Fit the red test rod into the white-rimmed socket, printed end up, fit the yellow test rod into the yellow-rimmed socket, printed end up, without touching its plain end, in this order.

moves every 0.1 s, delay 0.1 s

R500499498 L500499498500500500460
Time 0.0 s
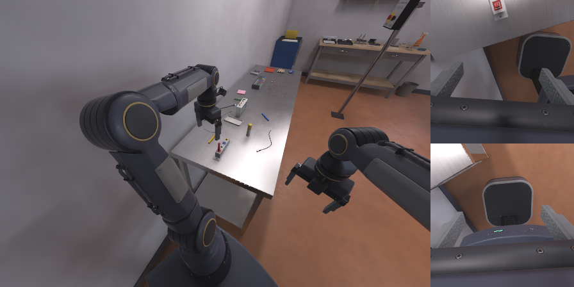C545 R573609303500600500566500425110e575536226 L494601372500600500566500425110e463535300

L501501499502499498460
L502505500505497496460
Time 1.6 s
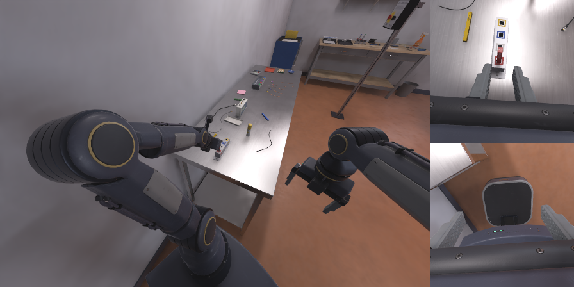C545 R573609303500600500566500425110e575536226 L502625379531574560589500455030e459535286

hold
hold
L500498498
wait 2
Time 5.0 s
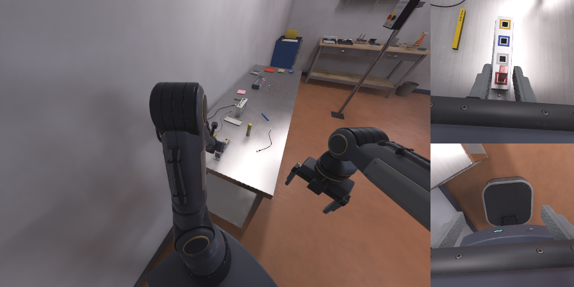C545 R573609303500600500566500425110e575536226 L508644392530574559589500455030e488536313

hold
hold
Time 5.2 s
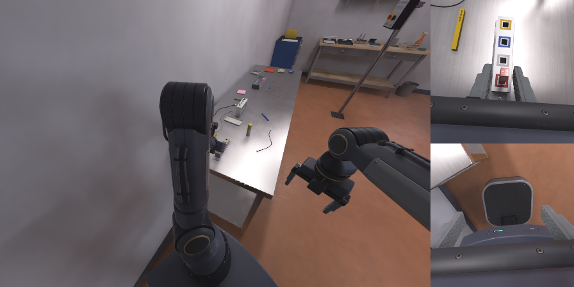C545 R573609303500600500566500425110e575536226 L508645393530574560589500455030e488536313

L500499499500500500470
hold
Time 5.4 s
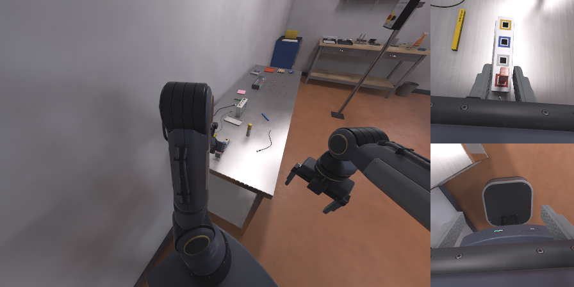C545 R573609303500600500566500425110e575536226 L508645393530574559589500455030e488536314

hold
L500499498
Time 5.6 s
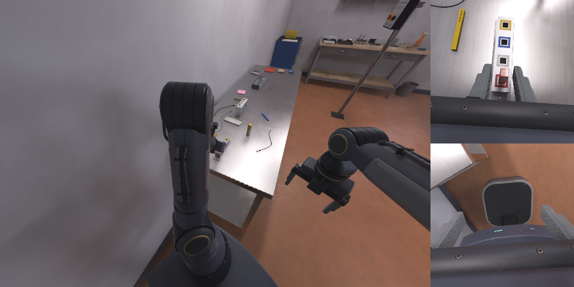C545 R573609303500600500566500425110e575536226 L508645393530574559589500455023e488536314

hold
hold
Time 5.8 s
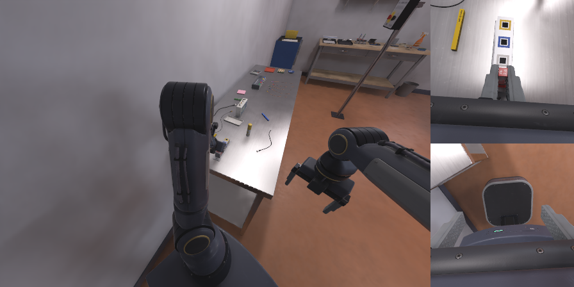C545 R573609303500600500566500425110e575536226 L508645393530574559589500454010e488536314

hold
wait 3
L500493498
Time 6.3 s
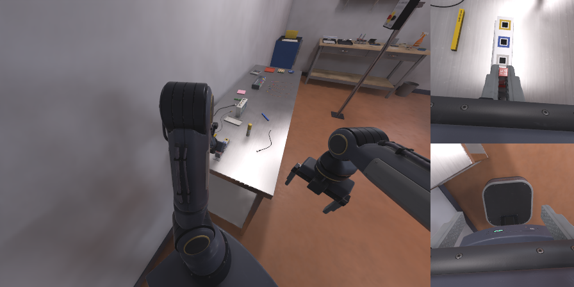C545 R573609303500600500566500425110e575536226 L508645393531574559589500454009e488536314

L500487498
L500484498
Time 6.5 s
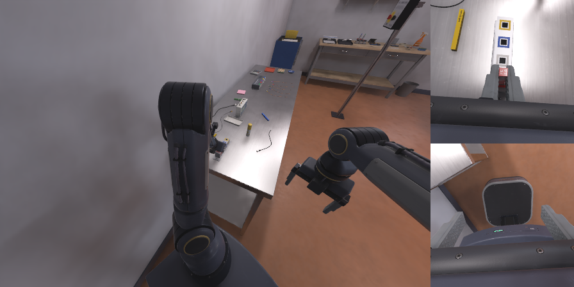C545 R573609303500600500566500425110e575536226 L508643393530575559589500455009e483535311

L500483499
L500481499e481498488
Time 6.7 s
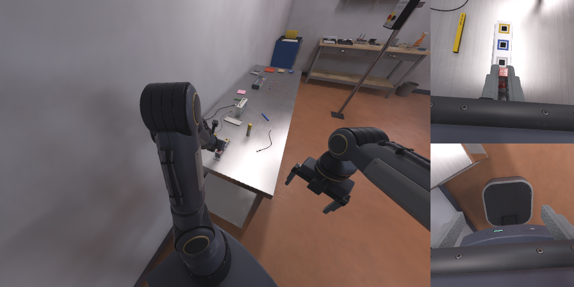C545 R573609303500600500566500425110e575536226 L508640392530575559589500455009e476535309

L500482500
L501484501
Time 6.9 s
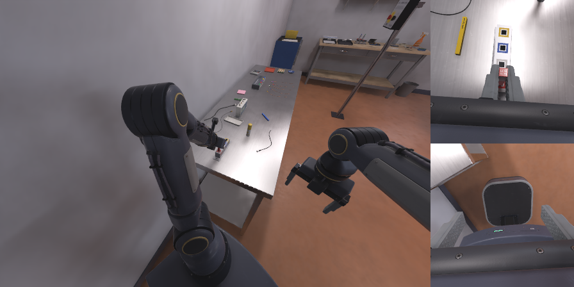C545 R573609303500600500566500425110e575536226 L508636393531574559589500454009e476534306

L503487505e515497493
L506490510e518499500
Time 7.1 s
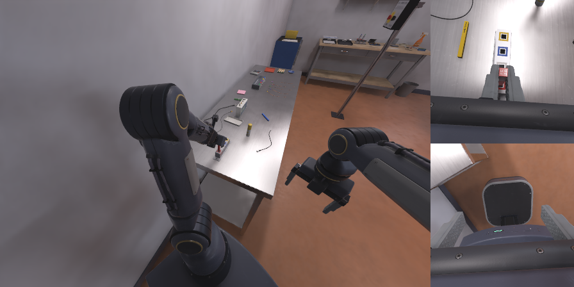C545 R573609303500600500566500425110e575536226 L508633393530575559589500454009e479534305

L508495516
L509500517
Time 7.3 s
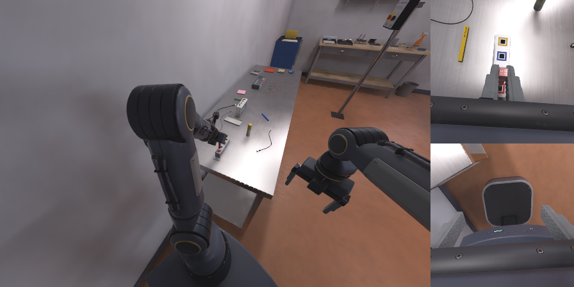C545 R573609303500600500566500425110e575536226 L510632396530575559589500455009e484534306

L505505510
L502506503
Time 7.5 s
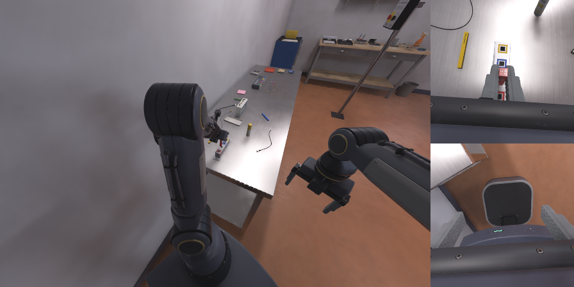C545 R573609303500600500566500425110e575536226 L512632400530575559589500455009e486535309

L500504499
L500502498
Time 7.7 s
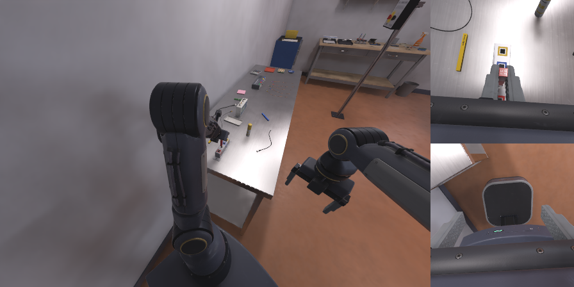C545 R573609303500600500566500425110e575536226 L512634401530575559589500455009e486535310

hold
L500500499
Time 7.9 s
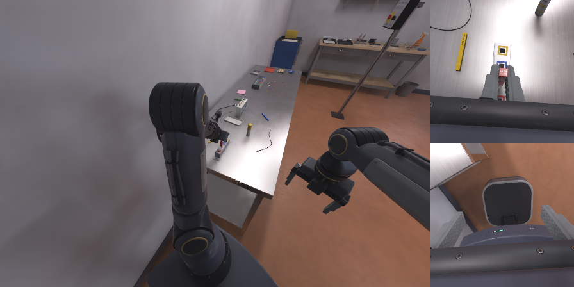C545 R573609303500600500566500425110e575536226 L512634400530574559589500455009e485535311

hold
hold
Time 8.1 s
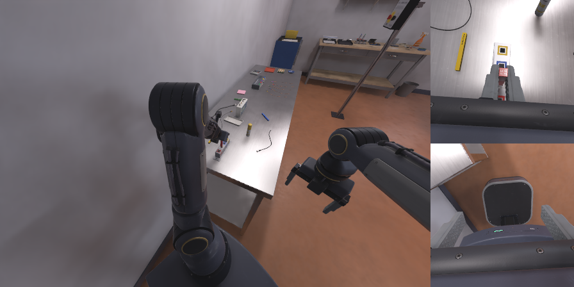C545 R573609303500600500566500425110e575536226 L512635401530575559589500455009e485535311

hold
hold
L500500498
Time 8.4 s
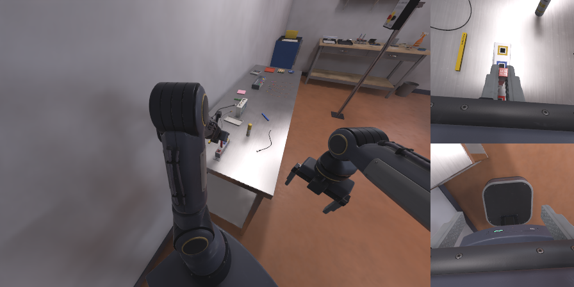C545 R573609303500600500566500425110e575536226 L512635401530575559589500455009e485535311

L500501498
L500502498
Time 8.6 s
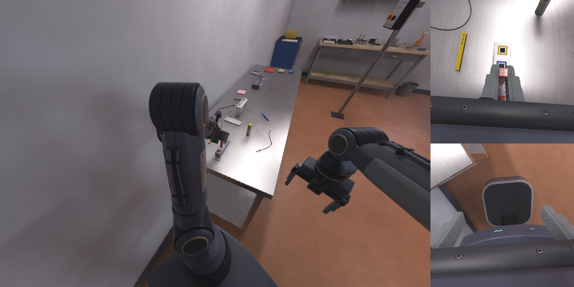C545 R573609303500600500566500425110e575536226 L512635400530574559589500454009e485535311

L500503498
L500504499
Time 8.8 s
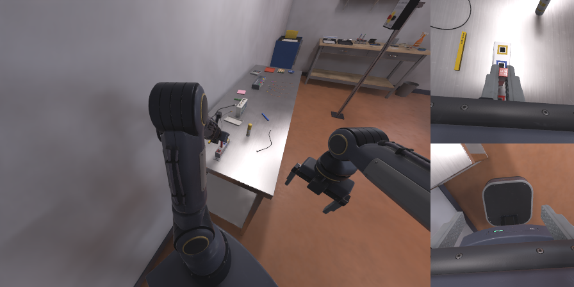C545 R573609303500600500566500425110e575536226 L512636400530574559589500455009e485535312

L500504499
L500504498
